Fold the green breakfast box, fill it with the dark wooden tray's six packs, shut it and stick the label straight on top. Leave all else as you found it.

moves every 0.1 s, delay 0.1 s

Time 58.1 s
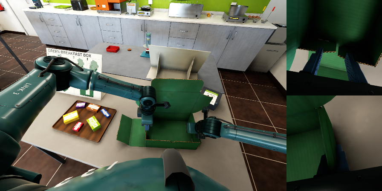C545 R567650330503588548600500494009e619569263 L508636330501600508495508400048e437554321 E512545

R502526500
R502526500
hold
R502526500503499499509
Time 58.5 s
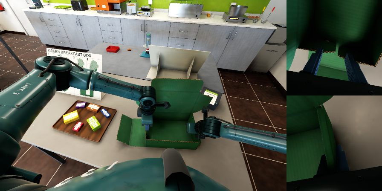C545 R567650330503588548600500494009e619569263 L508635330501600508495508400048e437554321 E512545

hold
hold
hold
R502523500
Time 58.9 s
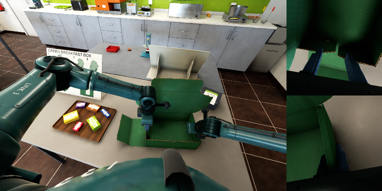C545 R567650330503588547600500494010e619569263 L508635330501600508495508400048e437554321 E512545

R502515500
R502507501
R502506501
hold
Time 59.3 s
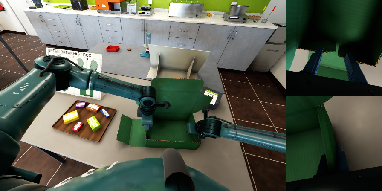C545 R567650329503588548600500494010e619569262 L508635329501600508495508400048e437553321 E512545

R501508500502500500500
hold
hold
R502508500502499499490 L497498501
L496484500500498500494
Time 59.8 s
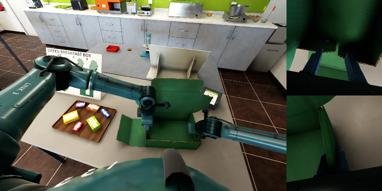C545 R566649329503587548600500494009e619569261 L508635329501600508495508400048e436553321 E512545

R502508500502500499500 L490481494496488494500
L481487487492478489488e459497491
L477493486489473486500e450501485
L478494488488472486493
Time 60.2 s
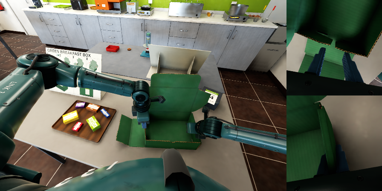C545 R566649329502587548600500494009e619569261 L501628325511599501517499402035e421551317 E512545

L478495491488472486500
L479496494489473486494
L479497497488473486500
L479498501488473486493
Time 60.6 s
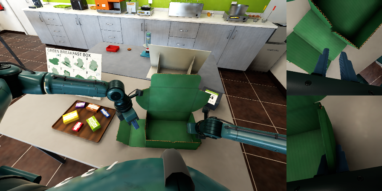C545 R566649329502587548600501494009e619569261 L492626321534594493553475419022e400554305 E512545

L478501505489473486500
L477503508489473486494
L475506512488473486500
L473508515488473487493
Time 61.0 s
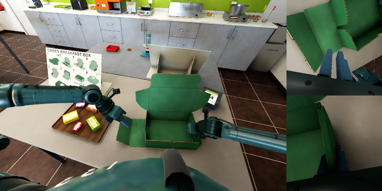C545 R566649329502587548600501494009e619569261 L481626323556583496572449453008e386555291 E512545

L471510517489472487500
L471515518490474487500
L479531514493482491500
L492545508496490496500e508520505
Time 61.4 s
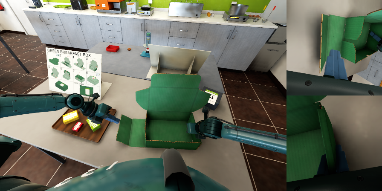C545 R566649329502587548600501494009e619569261 L469632331570571508571430491000e381557282 E512545

L514546503498496498500e517523517
L529538500e522524521
L529522499
L522508498500500500510
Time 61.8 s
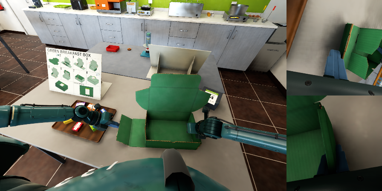C545 R566649329502587548600500494009e619569261 L476649331572568510569428497000e389567289 E512545

L518497500500500497507
L519493500500501494524
L517491500499501489500
L515489501498501484530
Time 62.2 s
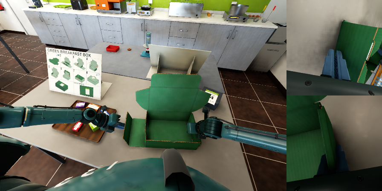C545 R567649329502587548600501494009e620569261 L484648331576564510564423497013e391571289 E512545

L517487501498501483500
L521485501499501485515
L523486500500501490500
L523489500500501495500
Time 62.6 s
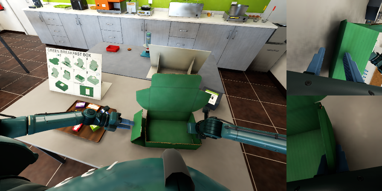C545 R567649329503587548600500494009e620569261 L490642331589545507545411498041e392579284 E512545

L523491500499501501500
L522493501499501505500
L522494501500501510500
L520495501500501514503
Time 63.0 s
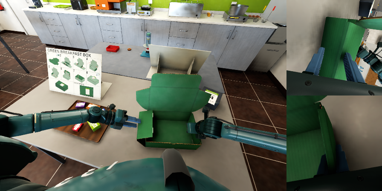C545 R567649329503587548600500494009e619569261 L499637331588547505547412498042e395575292 E512545

L518496500500500515500
L517497500501499515503e526456540
L514499500501499513500e532454537
L510500500500500511500e534456531
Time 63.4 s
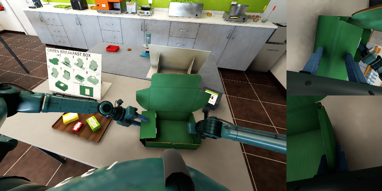C545 R567649329503587548600500494009e619569261 L507635331576565507565424497048e406557308 E512545

L508501500499500510500e530468522
L508501500500499510500e519488511
L506501500500499507500e507502503
L503501501500499503500
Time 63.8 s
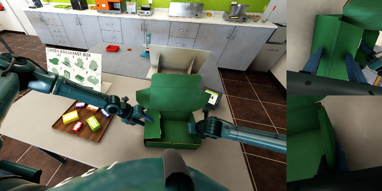C545 R567649329503587548600500494009e619569261 L510635331565575508576435496049e414549314 E512545

hold
hold
L502504501501500507504
L503507501502499513507
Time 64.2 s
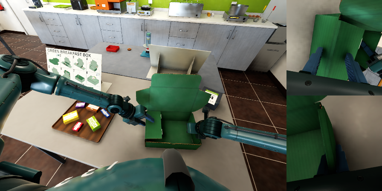C545 R567649329503587548600500494009e619569261 L510635331563577509577437497048e415550314 E512545

L504508501502499515500
L503509502503499516500
L502510503503499516500e528495510
L501511503503499515500
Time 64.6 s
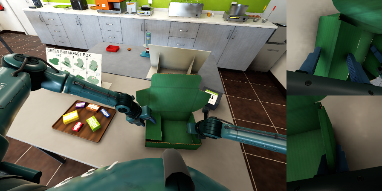C545 R567649329503587548600500494009e619569261 L512638331544589513590456496056e425550318 E512545

L500512502503499515497
L499513502502499516492
L498514502502500516500
L497516503502500515490
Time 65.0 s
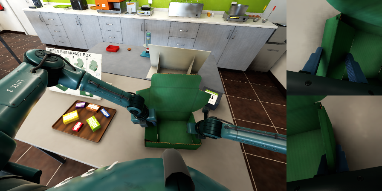C545 R567649329503587548600500494009e619569261 L512643332523596518597477496048e437549321 E512545

L495516502502500516485e530503502
L494514502502500515484e528502501
L494511502501500510500e517503500
L495508501500500503490e504502500
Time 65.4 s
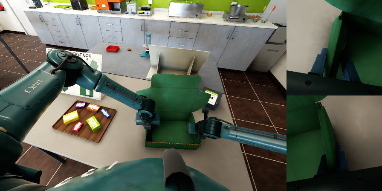C545 R567650329503587548600500494009e619569262 L509648332502598521600499495025e447550322 E512545

L495505501500500500490
L496503501500500500492
L497503501
hold
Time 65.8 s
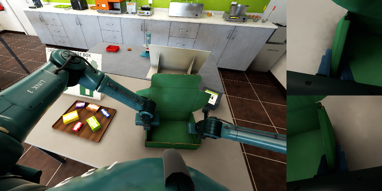C545 R566649329503587548600500494009e619569261 L508649332501598521600500495014e447550321 E512545

L498502501500500500493
L499502501500500500494
L500501501500500500495
hold
